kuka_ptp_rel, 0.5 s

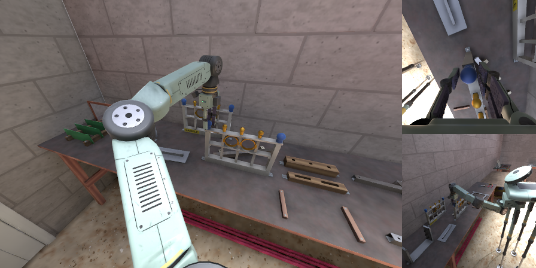R joints -40 118 87 71 64 101 -95, 800 11 240, 0 0 -100, 88 -48 0, 40. Torso joints 572. Base. Head 4 35. Camera 244 6 559, 82 6 -57, 7 -100 0

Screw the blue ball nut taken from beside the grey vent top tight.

PTP_REL {A1 -0.08, A2 1.20, A3 1.58, A4 0.20, A5 -1.42, A6 -0.99, A7 -54.07}
GRIP(0.5)
